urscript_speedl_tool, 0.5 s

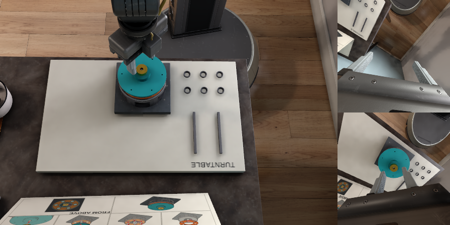R -37 652 376, 0 100 -1, 69 0 73, 45. L 381 461 304, 0 100 0, 92 0 38, 110. Camera 1564, 3 93 37, 100 -3 0

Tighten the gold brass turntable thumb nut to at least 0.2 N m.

speedl(in_tool([0.001, 0.001, -0.125, 0.00, 0.00, 0.00]), a=5) # right
rq_move(151) # right
speedl(in_tool([0.000, 0.000, 0.000, 0.00, 0.00, 0.00]), a=5) # left
rq_move(0) # left
